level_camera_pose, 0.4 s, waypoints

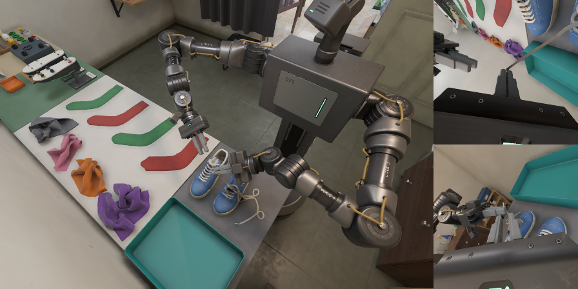R -78 642 412, 37 40 -84, -85 50 -14, 14. L -28 680 345, -91 42 6, 19 54 -82, 1. Base. Camera 920, -4 83 56, 100 4 0
R480660353537540416415550486014 L493670336409542506519554418001 B500500500

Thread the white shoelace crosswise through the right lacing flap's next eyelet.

R475676365538544418417555491014 L492674337417555503545572447000 B500500501
